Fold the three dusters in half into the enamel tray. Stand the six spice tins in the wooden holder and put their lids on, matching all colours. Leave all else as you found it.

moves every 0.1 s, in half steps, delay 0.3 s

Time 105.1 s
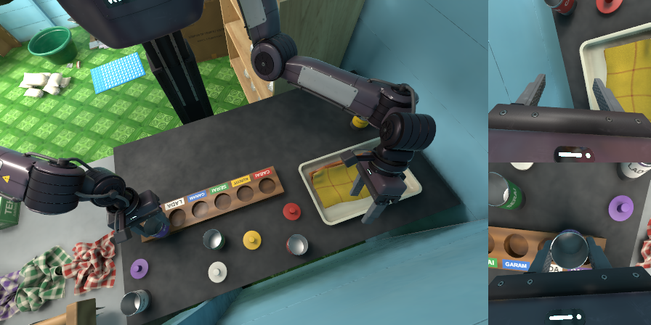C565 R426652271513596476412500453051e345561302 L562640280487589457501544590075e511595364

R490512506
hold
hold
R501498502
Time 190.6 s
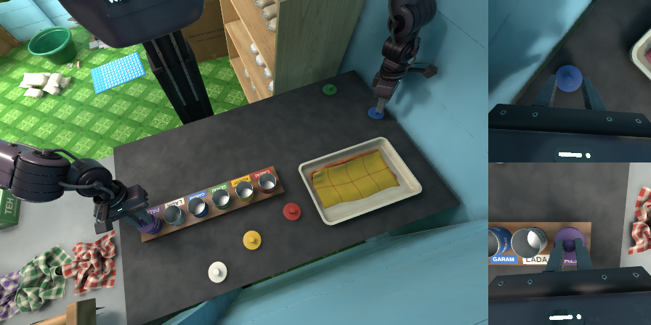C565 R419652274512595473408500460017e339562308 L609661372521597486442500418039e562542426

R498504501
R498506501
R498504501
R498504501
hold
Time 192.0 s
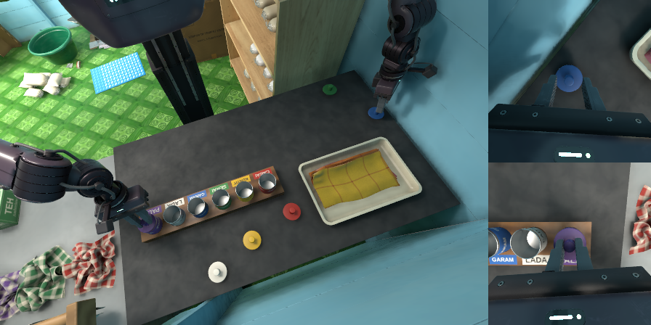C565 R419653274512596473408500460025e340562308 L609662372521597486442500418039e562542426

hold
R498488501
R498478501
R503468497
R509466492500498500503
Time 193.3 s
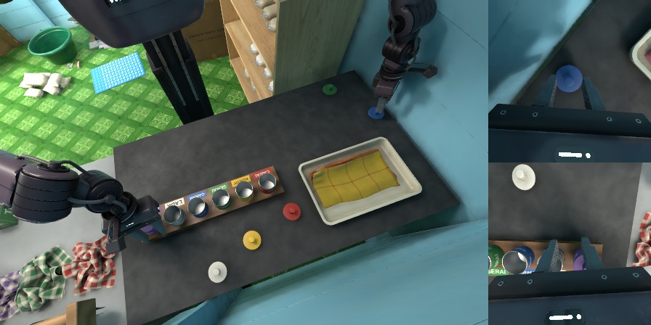C565 R434645262512596475410500456037e354565298 L609662372521597486442500418039e562542426

R554516465500494500500
R552526469500494500500
R551534473500496500500
R551534473500496500500
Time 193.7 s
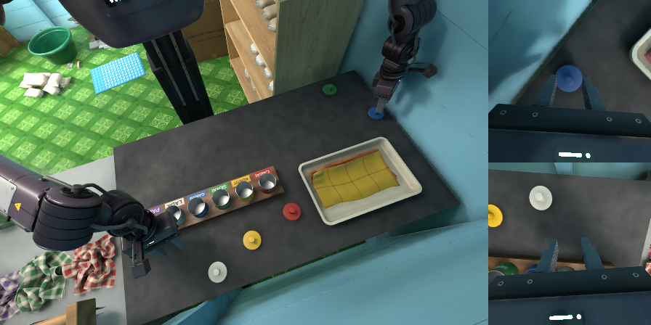C565 R447647254512596477412500452037e368568294 L609662372521597486442501418039e562542426

R549534472500494500500
R549534472500494500500
R544530475500496500500
R537522479500498500500
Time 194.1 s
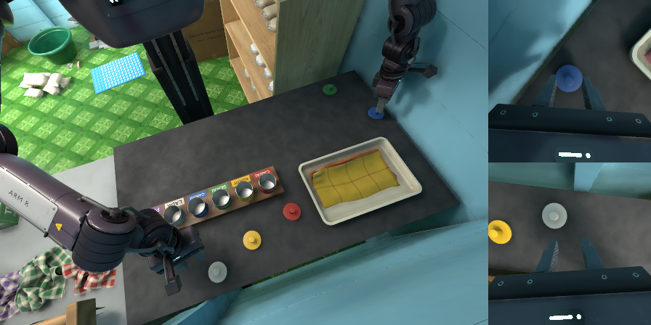C565 R459655247513597478414500449037e383571292 L609662372521597486442501418039e562542426

R525516486500498500500
R515510492
R505504497
R500500500
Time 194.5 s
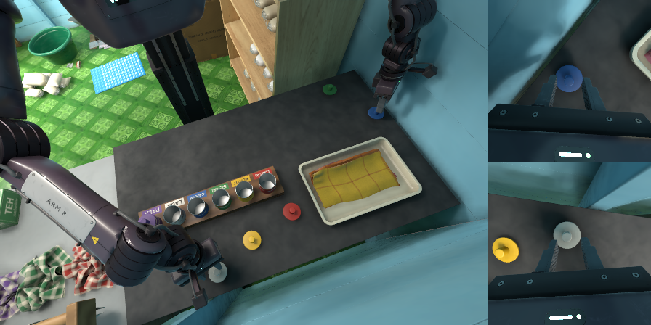C565 R468661242513597479415500447037e396571293 L609662372521597486442500418039e562541426

hold
hold
R499504502
R498510501
R497514503
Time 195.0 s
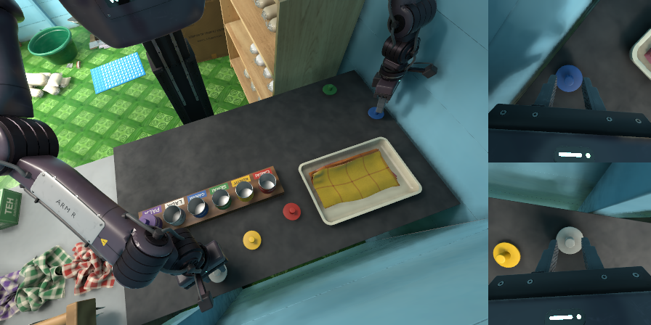C565 R469662242513597479415500447037e398571293 L609661372521597486442501418039e562541426

R497516503501498498500
R497516503
R497516503
R498514501
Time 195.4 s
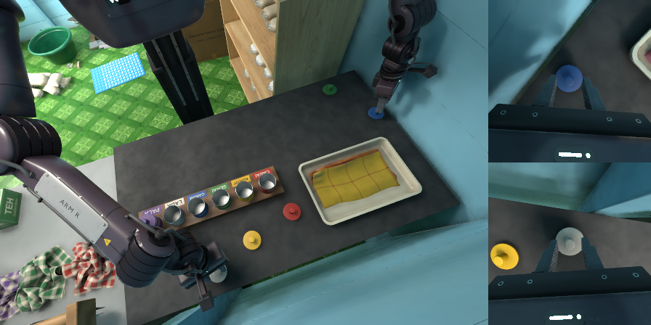C565 R469665242513597479415500447037e399572294 L609662372521597486442500418039e562541426

R498512501
hold
hold
R496498501500500500474
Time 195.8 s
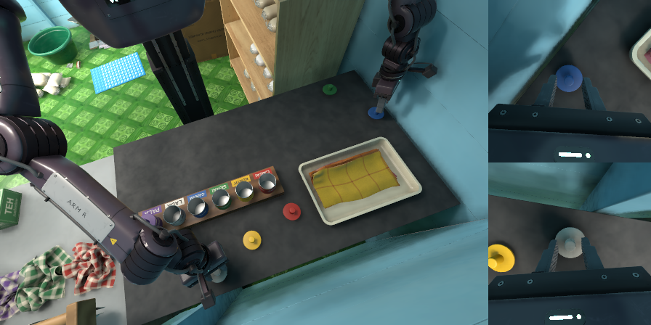C565 R469669242513597479416500446037e400573295 L609662372521597486442500418039e562541426

hold
hold
hold
hold
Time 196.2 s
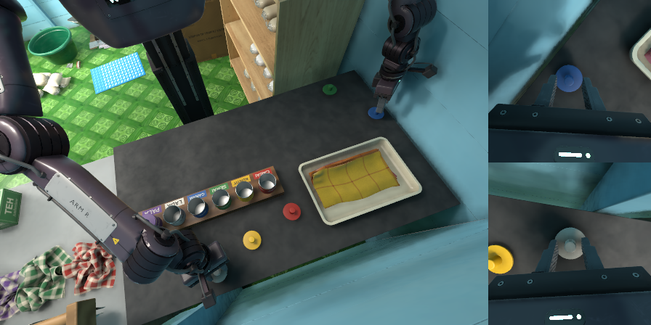C565 R469669242513597479416500446037e401574295 L609662372521597486442500418039e562541426

hold
hold
hold
R497488503500500500490
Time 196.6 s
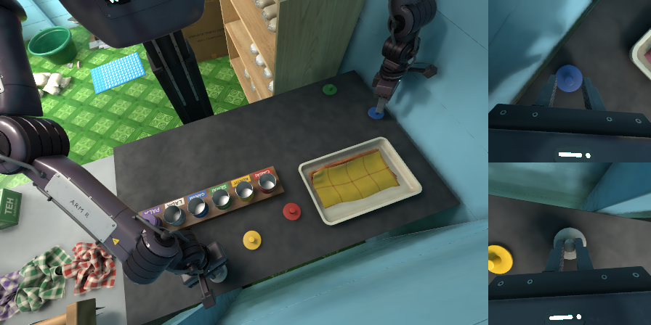C565 R469669242513597480416500446017e401574295 L609662372521597486442500418039e562541426

R497478503
R495466505e491484489
R489460509500502500500
R479456521
R469456529
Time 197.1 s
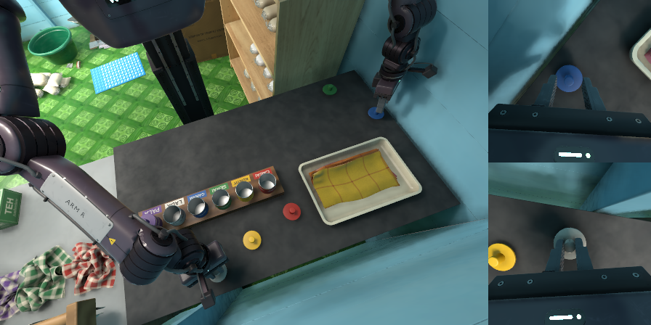C565 R469665242513597479416500446017e398572294 L609662372521597486442500418039e562541426

R463458535
R460458537
R460460537500500500500
R462462537
